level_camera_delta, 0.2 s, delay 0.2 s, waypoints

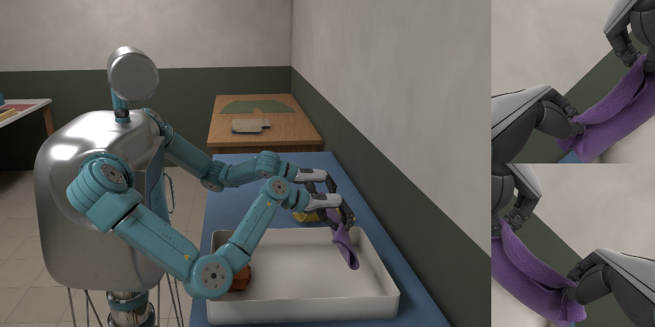R 254 555 931, 50 87 2, 87 -50 3, 3, tips 15 36 124, 22 53 126, 4 55 126. L 249 555 1090, 50 87 2, -87 50 -3, 3, tips 15 -36 125, 21 -54 126, 5 -55 126. Base. Camera 791, -1 37 93, 100 2 0

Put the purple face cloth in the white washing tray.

R518561495499500500497t502516495i498489496m500494496 L520561495500500500497t502480493i499513495m500506497
